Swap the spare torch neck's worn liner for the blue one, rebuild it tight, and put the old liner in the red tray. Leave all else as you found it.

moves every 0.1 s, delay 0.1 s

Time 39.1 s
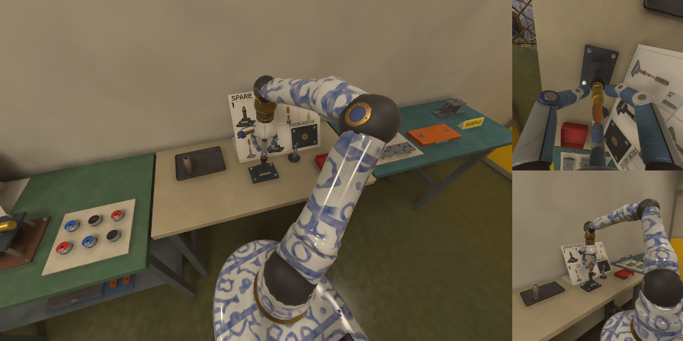C550 R506632390501600500523500597027t500478646i518511647m481511647e547550323

R501499500501554500500e485489493
R500499499501554500500
R500500500501554500500
R500500500501553500500e485492495
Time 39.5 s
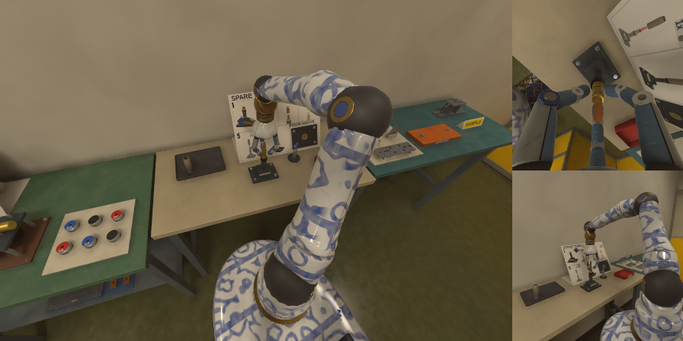C550 R506632390501600500592499539027t500478646i518511647m481511647e540545320

R500499500501554500500
R501499500501553500500
R500499500501554500500e488495496
R500500500501554501500
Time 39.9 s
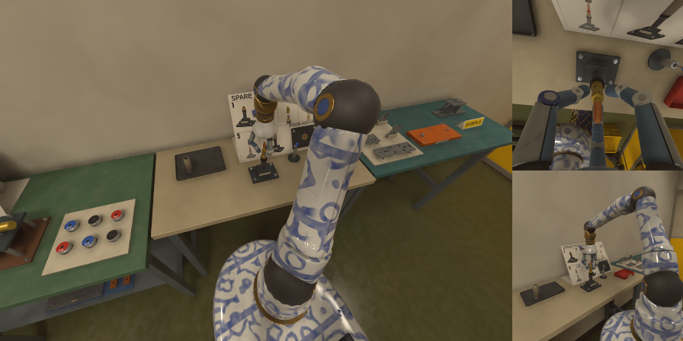C550 R506632390501600500595499469027t500478646i518511647m481511647e534543318

R501500500501547501500
R500499500500527500500
hold
hold
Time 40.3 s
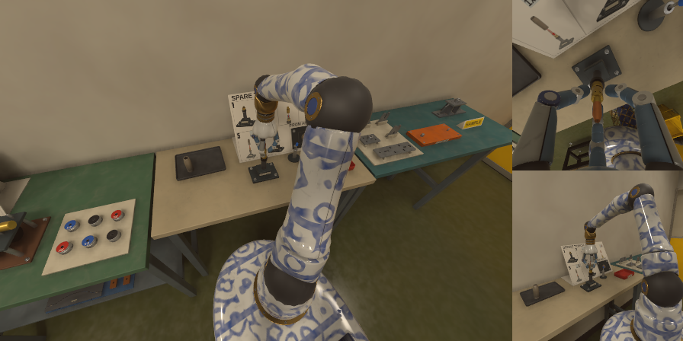C550 R506632390500600500572500431027t500478646i518511647m481511647e530542318

hold
Rt500503500i497498500m503498500
Rt500504500i496497500m504497500
Rt500504500i496497500m504497500
Rt500504500i495497500m504497500
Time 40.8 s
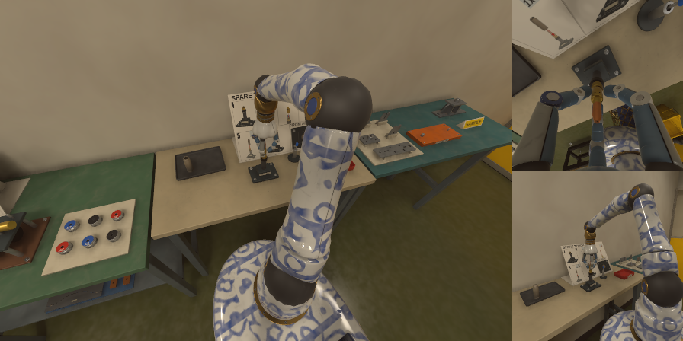C550 R506632390500600500573500431019t500482646i515509647m485509647e530542318

Rt500504500i495498500m505497500
Rt500502500i495498500
Rt500502499i496498498m504498498
Rt500507496i490494494m510495494
Rt500512494i485491490m515491490
R499500500t500512494i485491490m515491490
hold
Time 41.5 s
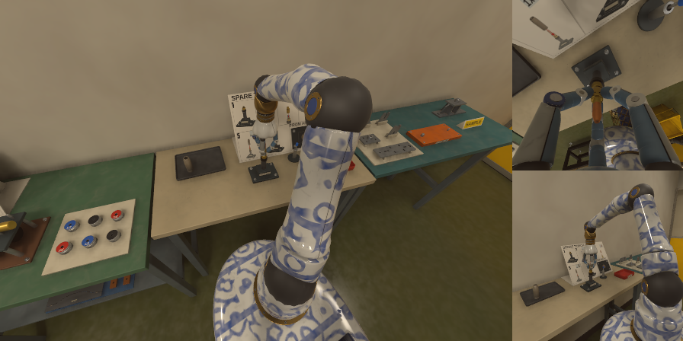C550 R506632390500600500573500431012t500485646i512506646m488507646e530542318

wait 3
R500499500500494500500
R500499500500474500500e508502502
R500499500500456500500
R500499500499449500500
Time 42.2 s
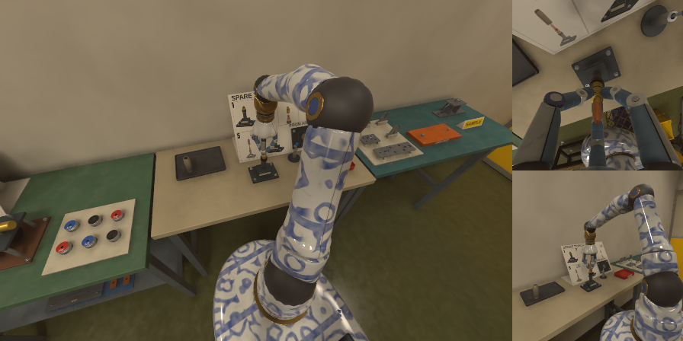C550 R506632390500600500588500453012t500485646i512507646m488507646e533543318

R499500500499449499500e513506504
R499500500500449500500
R500499499500449500500
R500500499499448500500e516508505
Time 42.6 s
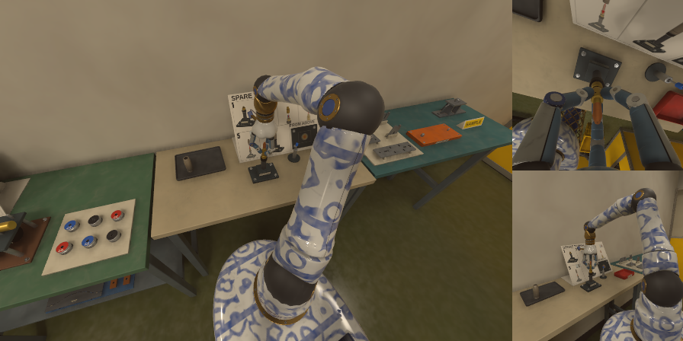C550 R506632390501600501596499529012t500485646i511507646m487507646e538545319

R500500499499449500500
R500500499499449500500e516510506
R499500499499449499500
R500500499499449500500e516512507
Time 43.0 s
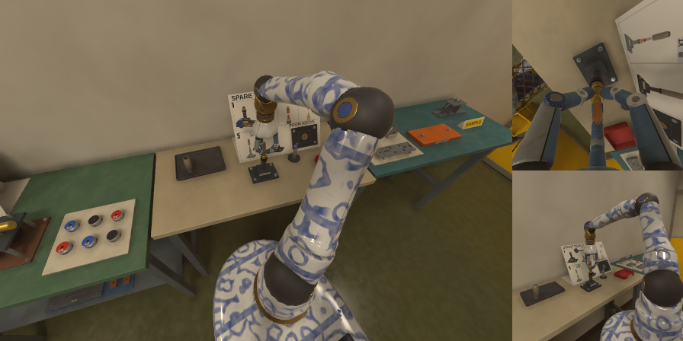C550 R506632390501600500547499588012t500486646i512507646m488507646e545549322

R500500499499449500500
R500500499499449500500e516514507
R500500499499448500500
R500500499499449500500t500510495i487489491e516516508
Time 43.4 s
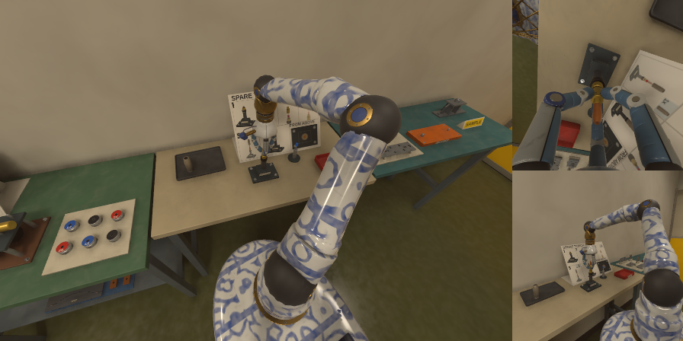C550 R506632390500600500471500596012t500486646i511508646m487507646e552555325

R500500499500449500500
R500500500500448500500e513516508
R500500500499449499500
R500501500499449499500e511518509
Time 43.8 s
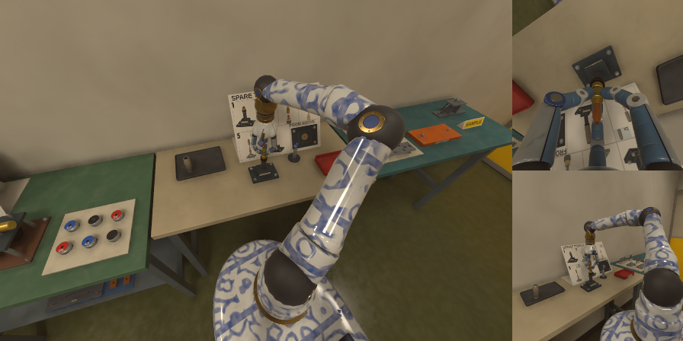C550 R506632390500600500411500546012t500485646i511507646m487507646e558561328

R500501499500449500500
R500501500500449500500m516493492
R499501500499449500500e508518509
R499501500499449500500
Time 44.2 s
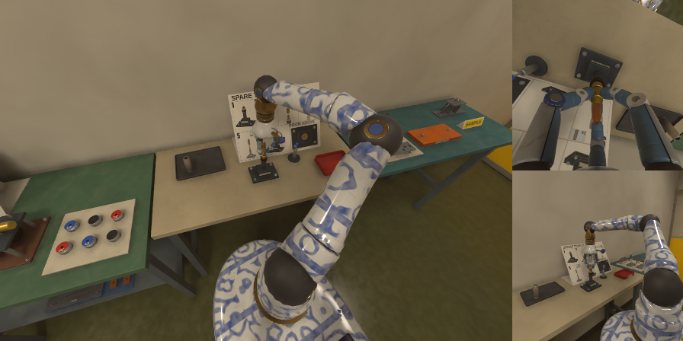C550 R506632390500600500408500461012t500485646i512506646m488507646e563569332

R499501500499449500500e507518508
R499501500500449499500
R499501500500448500500e505517508
R499501500500448500500
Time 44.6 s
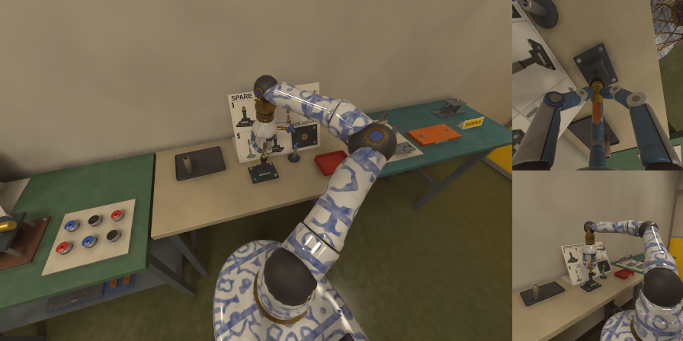C550 R506632390501600500453501412012t500485646i512506646m488507646e565577335

R499501500499449500500i485492492m513492492e503516507
R498501499499449500500
R499501500500448500500e501515507
R499501500500448500500
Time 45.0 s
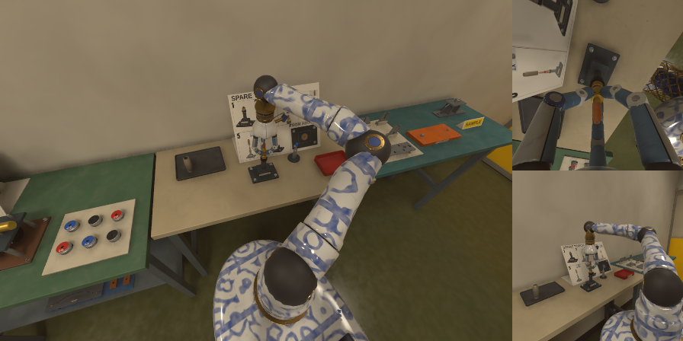C550 R506632390500600500529500404012t500485646i513506646m489507646e566583337

R498501500499455500500e500513506
R498499500499475500500
R498498500500492500500
hold
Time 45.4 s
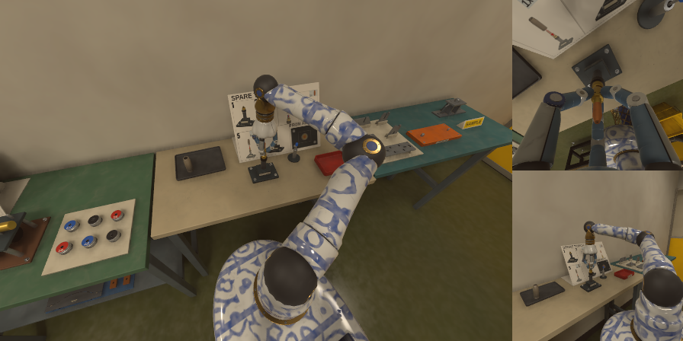C550 R507631390501600500573499432012t500485646i513506646m489507646e567586339

hold
R498489499i484491491m512490492
R496479500500503500500
R486483502500512500500
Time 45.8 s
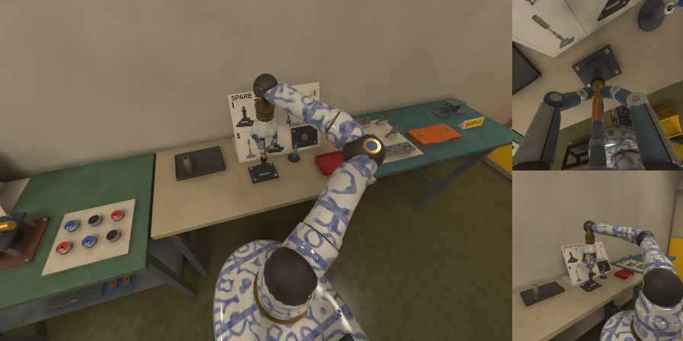C550 R506628390501600500573500432012t500485646i512506646m488507646e565583339

R473494506500523500500
R461512509500533500500e473497516
R454527510501540500500e469503520
R451534510501543500500e466505520
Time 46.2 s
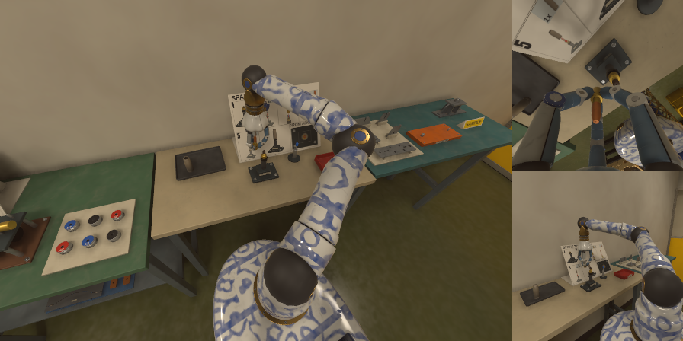C550 R493629393501600500542499409012t500485646i512506646m488506646e554581345

R450535510501544500500e463508520
R450535511502544500500
R450535511502543500500
R452534509502541501500
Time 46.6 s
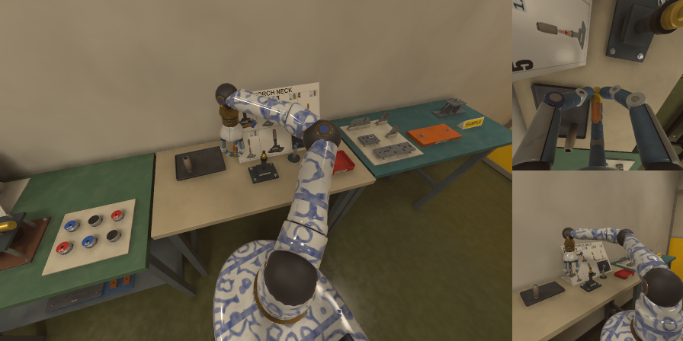C550 R471644397502600499476500403012t500484646i512506646m487506646e535585354

R455532509502539501500e460516512
R465525507501531501500
R476517505501522500500t500512494i486492491m514493492
R488508503502511500500
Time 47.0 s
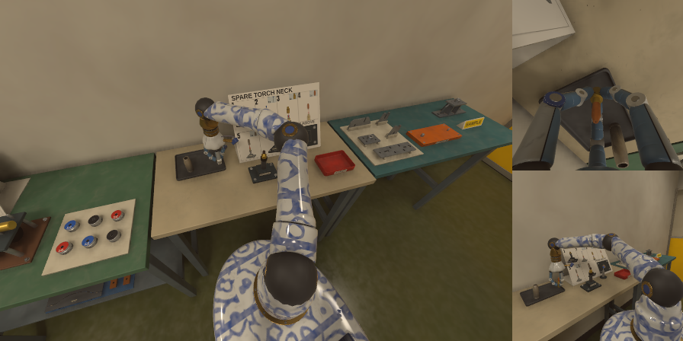C550 R453657401501600499429500430012t500485646i512506646m488506646e520590357

R496503501501504501500
hold
hold
hold
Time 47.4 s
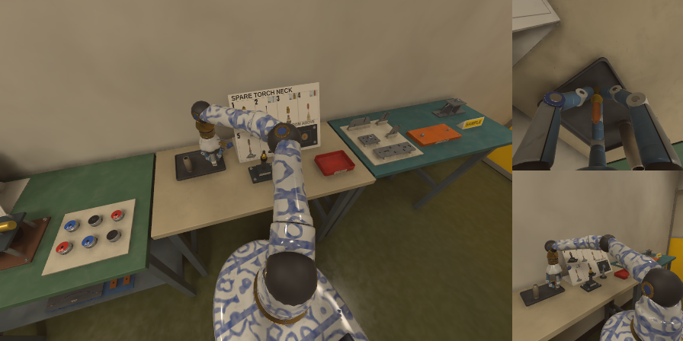C550 R452658401500600500426500432012t500485646i512506646m488507646e519591358

R500501500
R500504500
R500505500
R500505500
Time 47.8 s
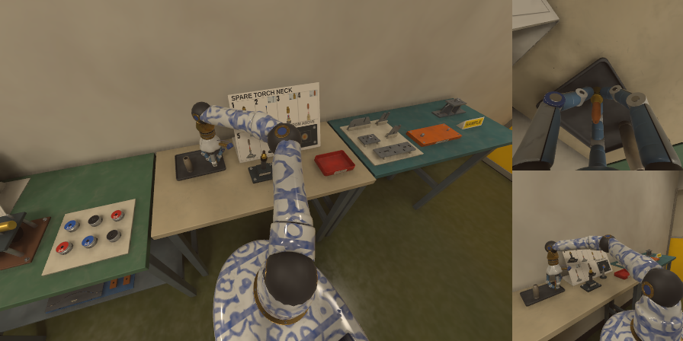C550 R452660402500600500426500432012t500485646i512506646m488507646e519591358

R500505499
R500505499
R500504500
R500504500
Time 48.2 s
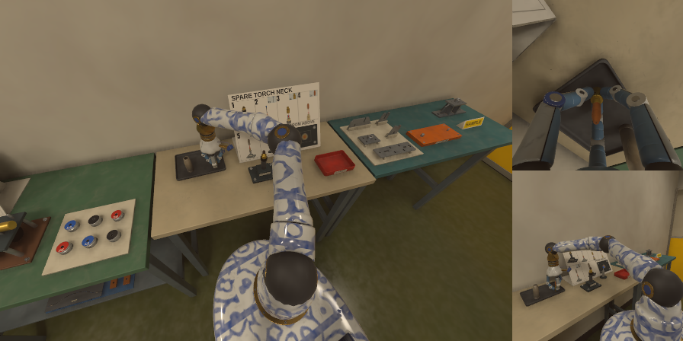C550 R452661402500600500426500432012t500485646i512506646m488507646e519592358

R500500500
hold
Rm513491492
hold
hold
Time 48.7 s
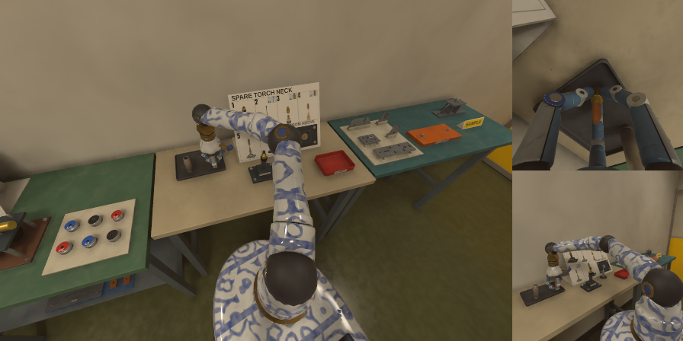C550 R452661401500600500426500432012t500485646i512506646m488506646e519592358

hold
Rt500509496i489493494m511493494
R501500500500499500500t500504499i496497498m504497498
Rt500499500i501500500m499500500
R500498500t500499500i501501500m499500500
R500487500t500498500i501501500m499501500
R500474500t500498499i502501499m499501499
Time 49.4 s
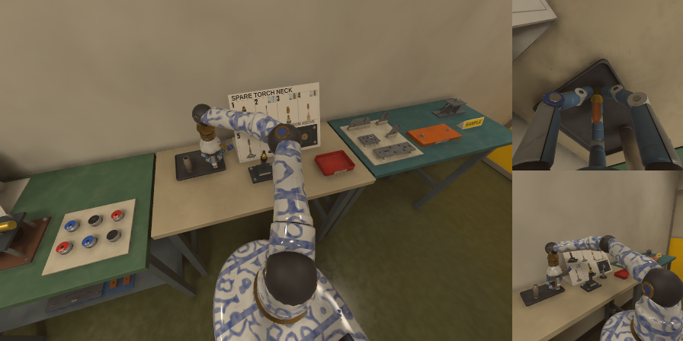C550 R452660401500600500427500432016t500483646i514507646m486507646e519591357

R501461500500501500500t500498499m498501499
R504455499t500498500i503502500m497502500e500481493
R520458496i503502501e517480491
R540467492t500499501m498502501e536480489
